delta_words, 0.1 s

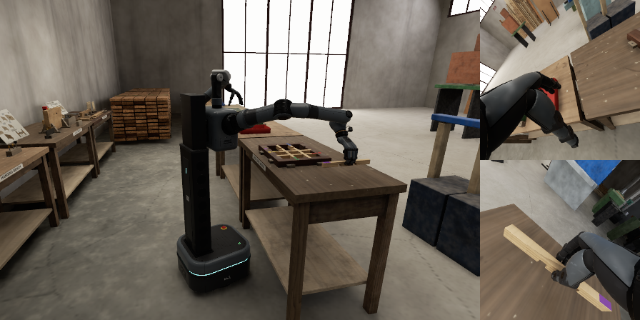R 585 450 1428, 0 100 1, 33 1 -95, 13, tips 17 31 123, 25 60 125, 6 60 124, -14 59 121. L -34 240 2319, 0 100 0, -86 0 -51, 96, tips 17 13 122, 29 -106 123, 6 -107 125, -18 -107 121. Base. Camera 542, 0 30 96, 100 0 0

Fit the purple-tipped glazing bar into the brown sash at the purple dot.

R left 23 away 49 tipaway 0 close 13t502518494i499489496m500496498r500497499 L right 0 tipaway 0 B500500500
